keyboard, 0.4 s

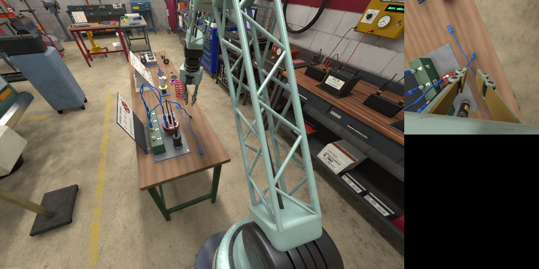R -84 573 867, -11 99 11, 97 13 -20, 30. Camera 1585, 0 72 70, 100 0 0

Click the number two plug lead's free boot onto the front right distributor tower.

> d11 f69 w69 k6 e5 l2
